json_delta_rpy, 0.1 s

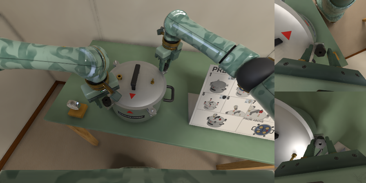R 573 -132 175, 0 0 -100, 60 -80 0, 34. L 381 121 177, 0 0 -100, -54 84 0, 48. Base. Head 0 56. Camera 131 0 619, 56 0 -83, 0 -100 0

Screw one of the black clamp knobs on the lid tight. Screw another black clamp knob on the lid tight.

{"right": {"position": {"x": 0.3, "y": -0.2, "z": -0.1}, "grip": 0.00}, "left": {"position": {"x": -0.4, "y": 0.2, "z": -0.5}, "grip": 0.08}}
